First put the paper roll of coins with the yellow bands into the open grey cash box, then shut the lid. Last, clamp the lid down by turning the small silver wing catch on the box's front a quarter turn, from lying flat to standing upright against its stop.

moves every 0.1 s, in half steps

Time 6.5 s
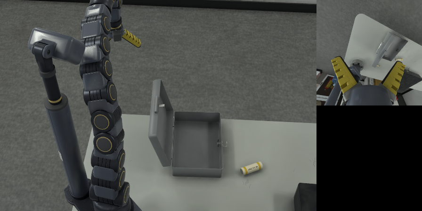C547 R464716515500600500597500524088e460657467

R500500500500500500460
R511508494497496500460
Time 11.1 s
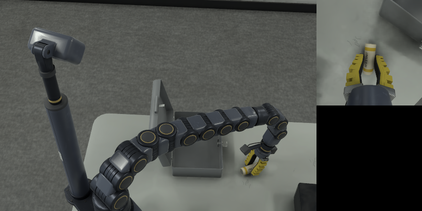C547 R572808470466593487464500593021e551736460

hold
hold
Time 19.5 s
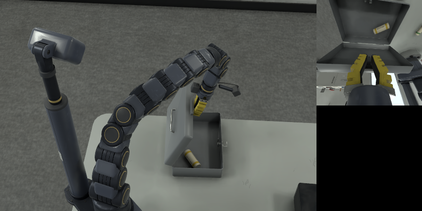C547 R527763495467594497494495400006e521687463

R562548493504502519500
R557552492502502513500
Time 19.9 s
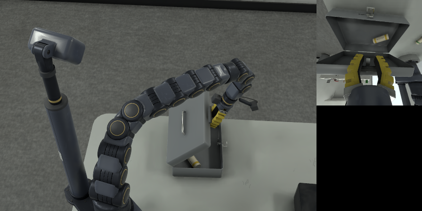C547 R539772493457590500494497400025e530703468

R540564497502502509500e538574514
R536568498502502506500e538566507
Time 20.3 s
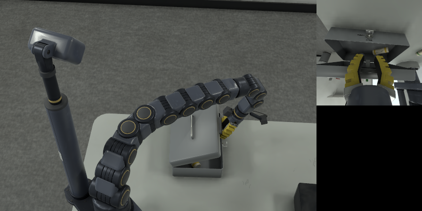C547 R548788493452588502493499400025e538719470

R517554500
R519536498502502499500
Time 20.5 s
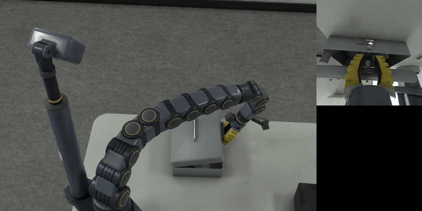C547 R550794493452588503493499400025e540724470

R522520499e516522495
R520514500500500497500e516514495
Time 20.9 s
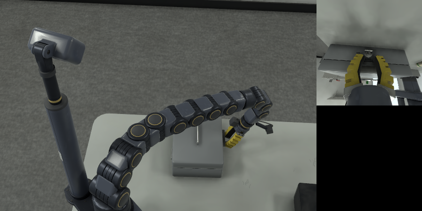C547 R554799493453588503493500400025e543729469

R502508499500502500500
hold
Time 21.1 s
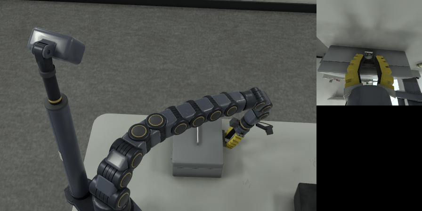C547 R554800493453588504493500400025e543730469

hold
R500500500
hold
R501500502
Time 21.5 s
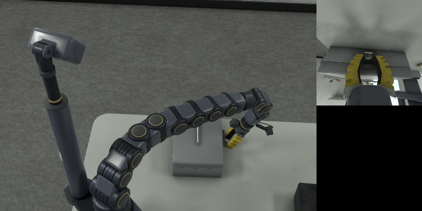C547 R554800493453588504492500400025e543730469

R500506510
R498514517500498500500
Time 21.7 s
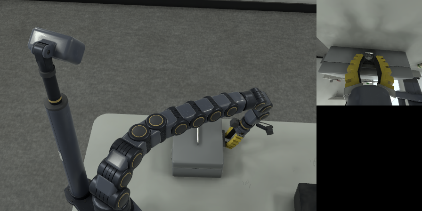C547 R554800493453588504492500400025e543731470

R498518514
R499518506
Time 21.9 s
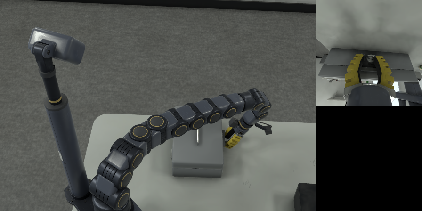C547 R554802495453588503493500400025e543734471

R500520503e506510498
R497522502e509508498
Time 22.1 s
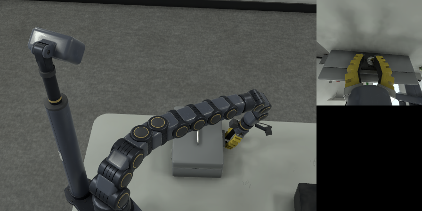C547 R554804495453588503493500400025e544735470

hold
R497508502500500500507
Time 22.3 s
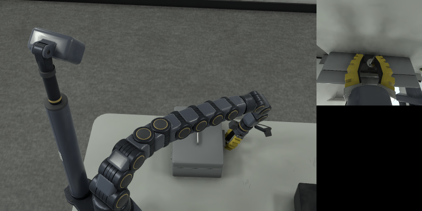C547 R554805495453588503493500400024e544736470

hold
hold
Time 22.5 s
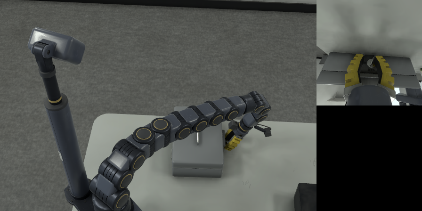C547 R554806495453588503493499400025e544736470

hold
hold
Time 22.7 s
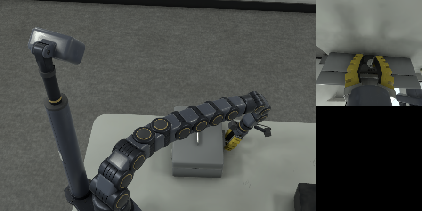C547 R554806495453588503493499400025e544736470

hold
R499500496502500499504
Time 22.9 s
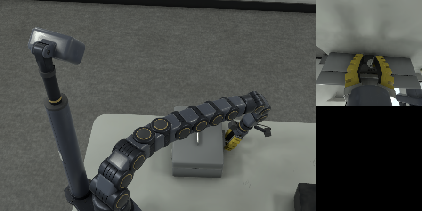C547 R554806495453588503493500400025e544736470

R498500491500500500490
R498498491500500500477
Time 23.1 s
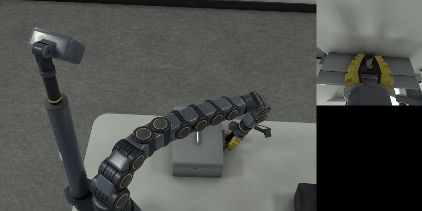C547 R554806494453588503493500400018e544735470

R499498496503500500500
R500498500514500499500
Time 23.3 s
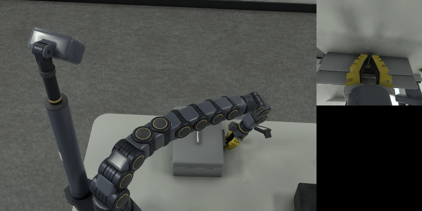C547 R554806494453588503493500400002e544734469

R499498498524500499500
R499498498530500500500
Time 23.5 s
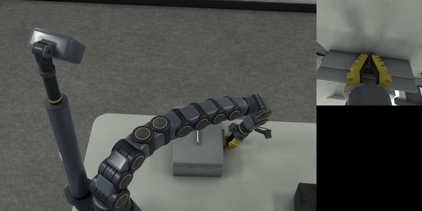C547 R554806494454588512493510401000e545731467

R497498500529500498500
R498498501519500498500
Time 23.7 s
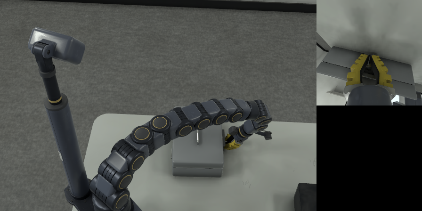C547 R554806494454586522493521402001e546730463

R498500501508498501500
hold
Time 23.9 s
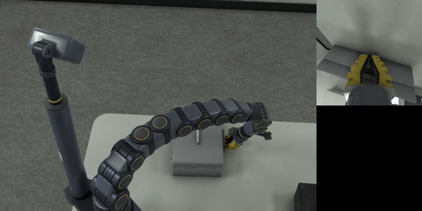C547 R554806494454586524494524403000e547729462

hold
R500500500500500500517
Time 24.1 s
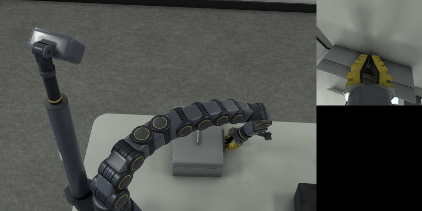C547 R554806494454585524494524403000e547730462

hold
hold
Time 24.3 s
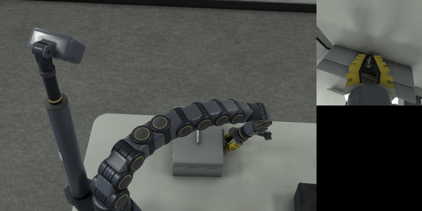C547 R554806494454585524494524403012e547729462

R500500500
R500498500497500500500
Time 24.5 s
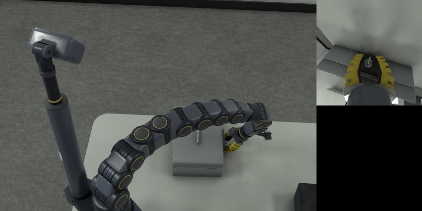C547 R554806494454585524494524403025e547730462

R504490499488500501500
R507480500478500501500
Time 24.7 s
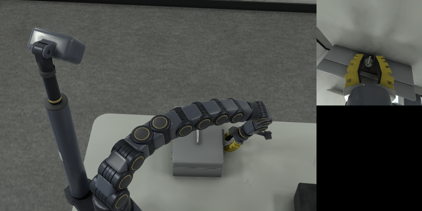C547 R554805494453586521494520402025e547729463

R510472500473500501500
R509464498471500502500
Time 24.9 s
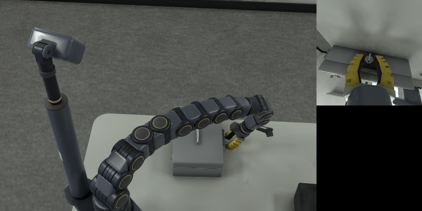C547 R555802494453587512494510401025e546729466

R512448499480502500500
R507436500490502500540
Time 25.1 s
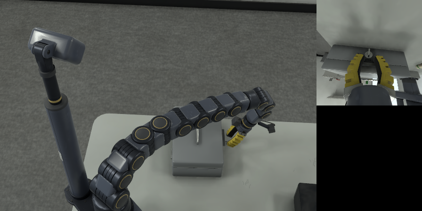C547 R556798493453588506494503400025e545727468

R507428500496500501540
R506428498498498501540e504450489
